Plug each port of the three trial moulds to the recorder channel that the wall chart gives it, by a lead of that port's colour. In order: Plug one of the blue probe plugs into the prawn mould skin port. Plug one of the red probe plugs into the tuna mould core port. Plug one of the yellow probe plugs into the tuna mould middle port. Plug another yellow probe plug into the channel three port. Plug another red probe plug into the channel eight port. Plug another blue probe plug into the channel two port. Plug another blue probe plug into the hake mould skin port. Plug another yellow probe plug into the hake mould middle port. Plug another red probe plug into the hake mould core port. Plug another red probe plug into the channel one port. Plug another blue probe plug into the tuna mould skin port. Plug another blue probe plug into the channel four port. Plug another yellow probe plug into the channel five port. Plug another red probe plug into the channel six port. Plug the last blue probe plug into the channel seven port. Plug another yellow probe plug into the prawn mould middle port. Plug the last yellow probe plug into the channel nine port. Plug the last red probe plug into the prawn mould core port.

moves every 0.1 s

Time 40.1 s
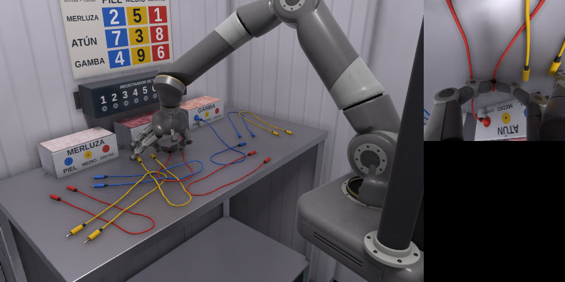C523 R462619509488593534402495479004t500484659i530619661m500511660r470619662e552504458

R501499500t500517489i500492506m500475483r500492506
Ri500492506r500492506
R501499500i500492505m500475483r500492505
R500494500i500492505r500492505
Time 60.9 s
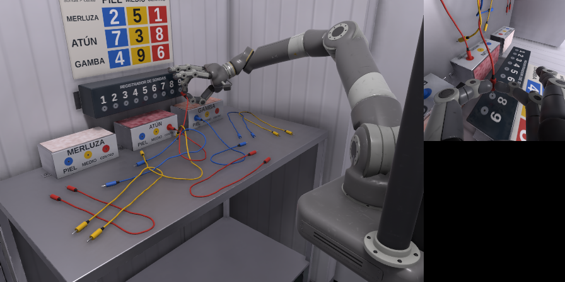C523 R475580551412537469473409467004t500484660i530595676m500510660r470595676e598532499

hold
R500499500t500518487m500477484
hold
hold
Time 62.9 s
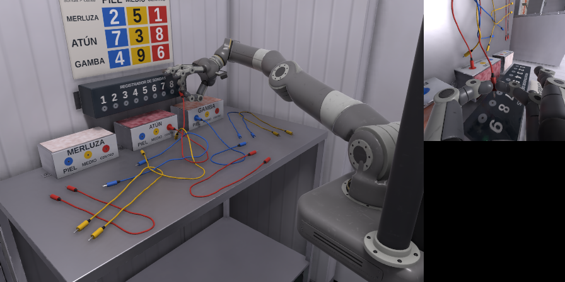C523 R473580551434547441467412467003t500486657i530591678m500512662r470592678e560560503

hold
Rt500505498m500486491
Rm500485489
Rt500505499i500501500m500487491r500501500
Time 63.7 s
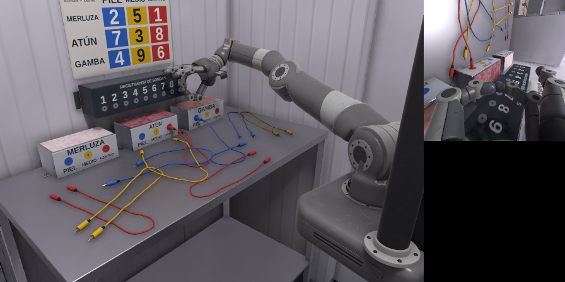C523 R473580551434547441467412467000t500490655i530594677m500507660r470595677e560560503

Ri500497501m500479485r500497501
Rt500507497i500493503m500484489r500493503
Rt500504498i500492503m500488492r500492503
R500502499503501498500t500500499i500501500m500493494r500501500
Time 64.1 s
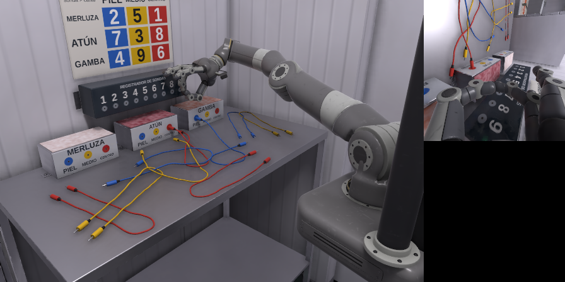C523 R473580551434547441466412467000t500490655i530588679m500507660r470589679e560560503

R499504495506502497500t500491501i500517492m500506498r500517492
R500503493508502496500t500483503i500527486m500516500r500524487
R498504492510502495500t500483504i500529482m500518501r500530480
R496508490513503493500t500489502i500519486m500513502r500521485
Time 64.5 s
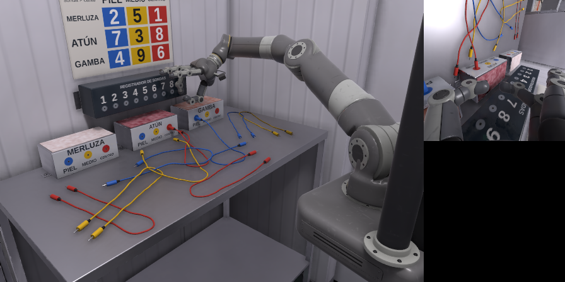C523 R472583548436559450460419457023t500476658i530617664m500522660r470616664e571544502

R497509487516504492500i500511490m500505501r500513490
R498509486518505492500t500499500i500505496
R497512484521505490500
R495514481523506489500i500505496m500499500r500501499
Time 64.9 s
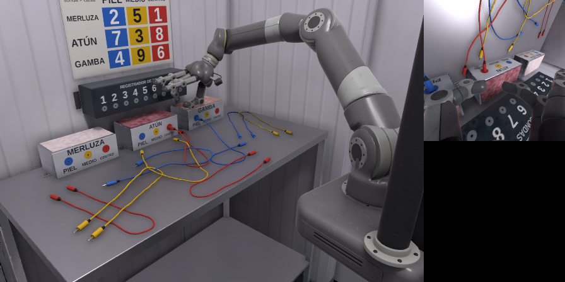C523 R471588542442577474447440439028t500473658i530623659m500524660r470623658e578523492

R494516479525506488500t500501500
R494518479526507488500
R494518480526506489500t500501500i500501499
R496518482523505490500t500501501m500499500
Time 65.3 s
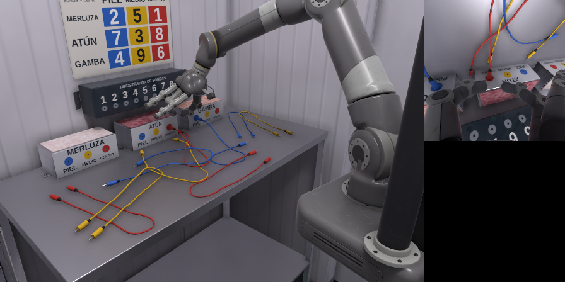C523 R469597534454588510435475429026t500474658i530623659m500524660r470623658e575504473

R498518487516504494500
R500518493509502497500t500501500
R500513498504501498500
R498506500
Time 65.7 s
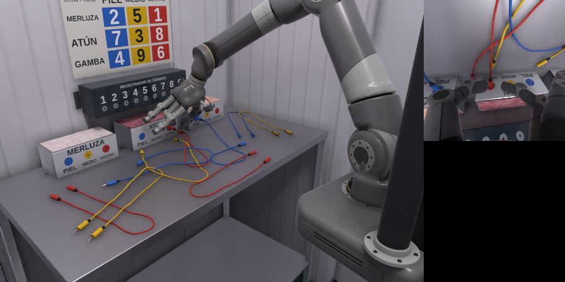C523 R468603532458588522432486428025t500475658i530623659m500523660r470623658e570500464

hold
R500501500
hold
hold
R500510500
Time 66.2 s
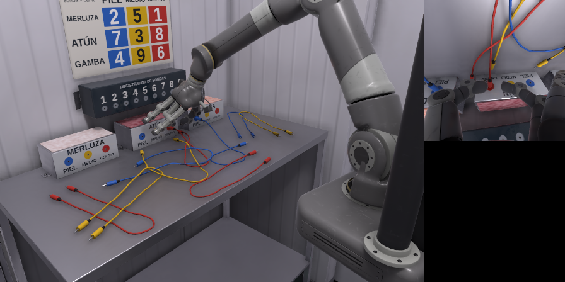C523 R468604532458588522432486428025t500475658i530623659m500523660r470623658e570500464

R500519500
R500523500
R500521500
R499520499
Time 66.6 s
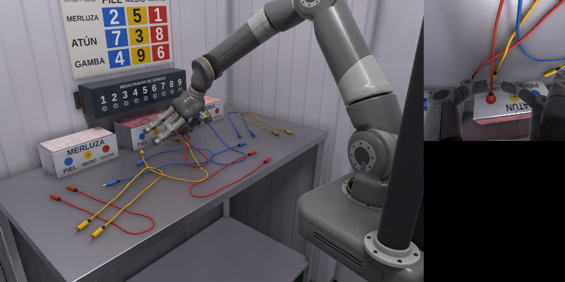C523 R468614532459588522432486428025t500475658i530623659m500523660r470623658e567503467

R498517498
R498513498
R499509498
hold
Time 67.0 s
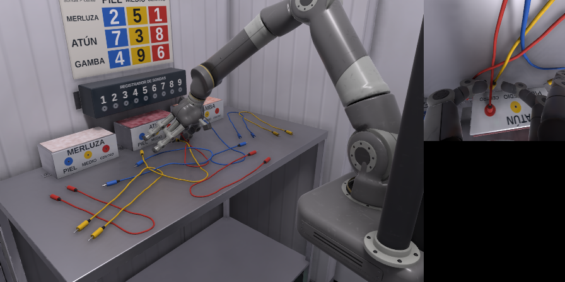C523 R467619531459588522432486428025t500475658i530623659m500523660r470623658e565505469

hold
hold
R500500500
Rt500504500m500495500
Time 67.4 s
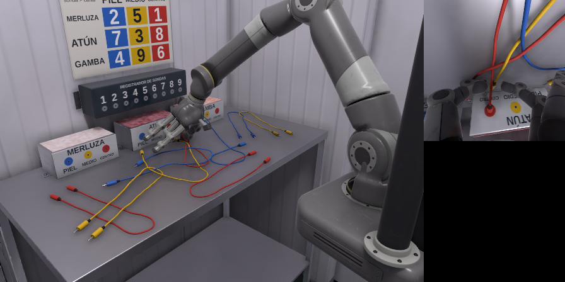C523 R467619531459588522432486428025t500475658i530623659m500523660r470623658e565505469

hold
Rt500504500m500495500
Rt500504500m500495500
Rm500495500
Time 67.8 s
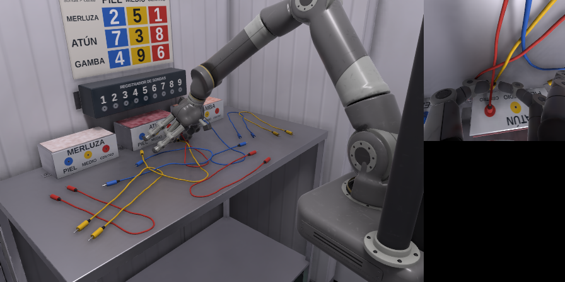C523 R467619531459588522432486428014t500480658i530623659m500516660r470623658e565505469

Rt500504500m500495500
Rt500504500m500495500
Rt500504500m500495500
Rt500500499m500499499
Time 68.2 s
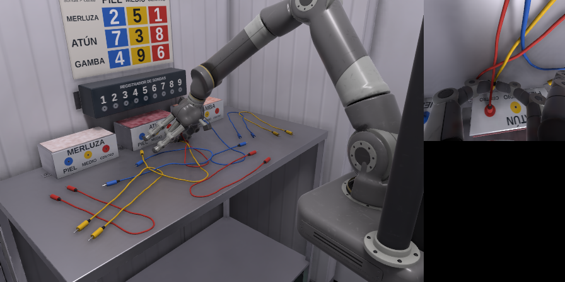C523 R467619531459588522432486428006t500483659i530623659m500512661r470623658e565505469

Rt500506496i500499500m500489494r500499500
Rt500512493i500496503m500481488r500496503
Rt500510494i500494505m500484491r500494505
Rt500511494i500496503m500484491r500496503
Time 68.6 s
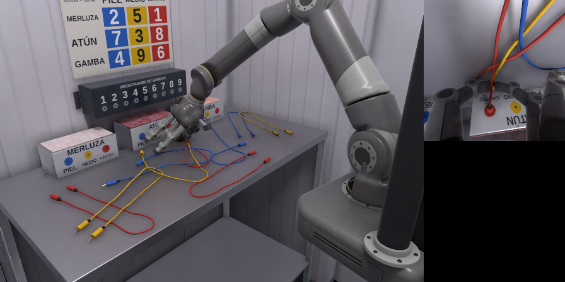C523 R467619531459588522432486428005t500483658i530615665m500510660r470615665e565505469

Rt500512493m500483490r500498501
Ri500499500m500482489r500499500
Rt500513492m500481488r500501499
Ri500499500m500480488r500503498
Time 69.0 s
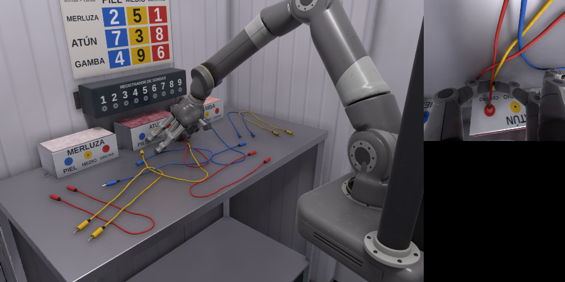C523 R467619531458588522432486428004t500483658i530611668m500510660r470608670e565505469

hold
Rt500514491m500479486r500503498
R500500501
R500500500t500516491i500501500m500477485
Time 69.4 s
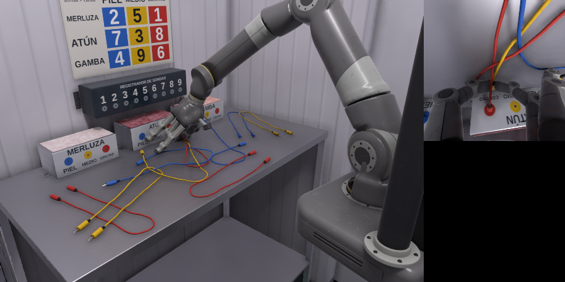C523 R467619531458588522432485428004t500483659i530609669m500510660r470611669e566505469

R498500497501499500500t500516490r500499500
R495499493t500517490i500500499m500476484r500499501
R491499489501498499500t500517489i500499501m500475483
R489499485500497499500i500495503m500474482r500501499
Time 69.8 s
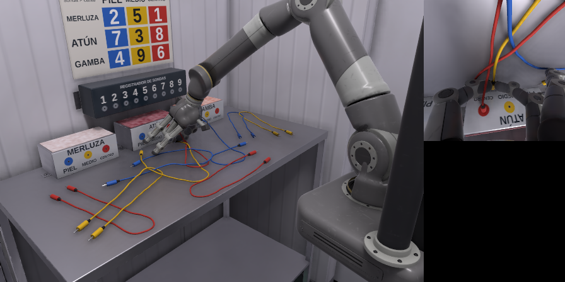C523 R465618527458588521433486427004t500483659i530610669m500510661r470607671e565504468

R487499482500496500500t500518489i500493504
R487500481500496500500i500496503
R487501482501496500500i500496502r500503498
R488503484501497500500
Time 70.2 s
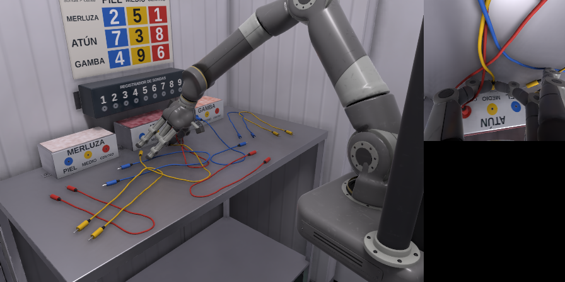C523 R459618519456588519438486423004t500484659i530605672m500510661r470604673e563504467

R491502487500497499500i500501499
R494503490500498499500
R496504495
hold
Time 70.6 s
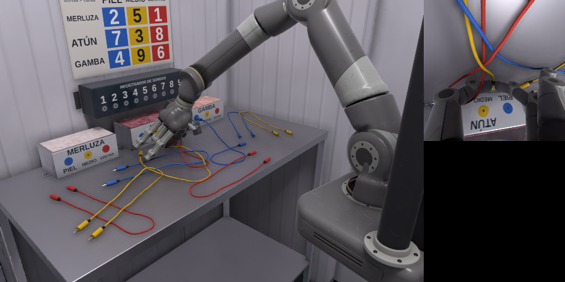C523 R457618516456588517439484422004t500484659i530604673m500511661r470605672e562504467

R500502499
hold
hold
hold
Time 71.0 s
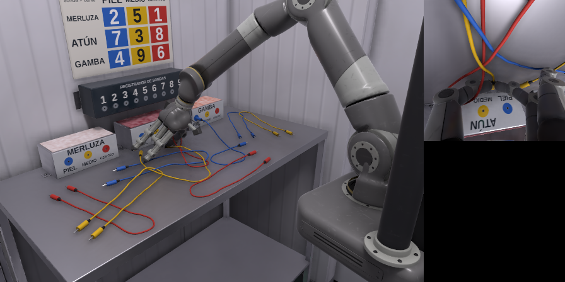C523 R457618516456588517439484422004t500484659i530604673m500511661r470605672e562504466

R500500500500500500500
hold
hold
hold
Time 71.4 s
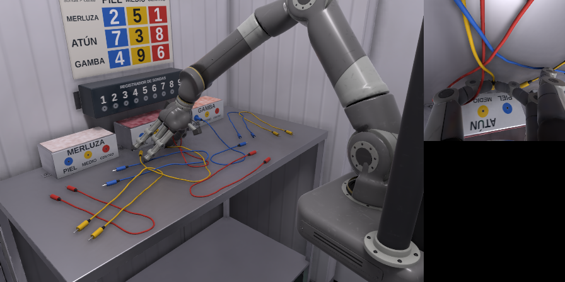C523 R457618516455588516440483422004t500484659i530604673m500511661r470605672e562504467

R500500500500500500500
hold
hold
hold
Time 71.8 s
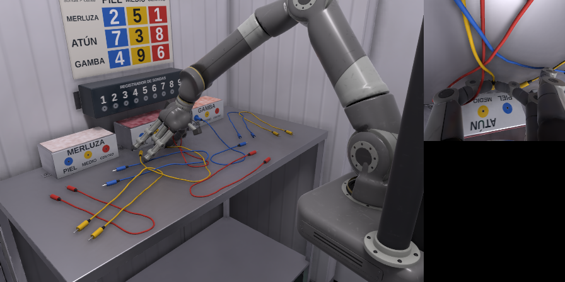C523 R457618516455588515440483422004t500484659i530604673m500511661r470605672e563505467

hold
Rt500516489i500506496m500476483r500505496
Rt500506494i500509494m500490491r500510493
Rt500494498i500517488m500508498r500517487
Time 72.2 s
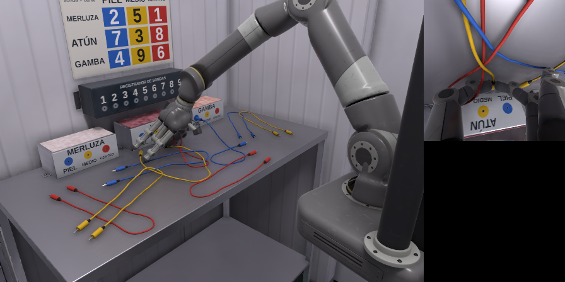C523 R457618516455588515440483422004t500483659i530608670m500511660r470608671e563505467

Rt500488500i500513490m500516499r500515488
Rt500486501m500518501
Rt500487501i500505496m500512501r500507494
Rt500491500i500506495m500504501r500505496
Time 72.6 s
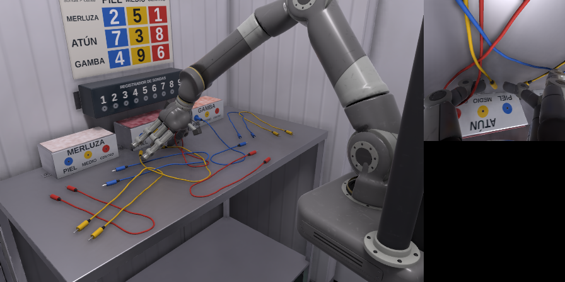C523 R457618516455588516440483422034t500470658i530616664m500527660r470616664e562504467

Rt500494499i500505496
Ri500505496m500499500r500505496
Rt500499500i500505496r500505496
Rt500501500i500505495r500505496
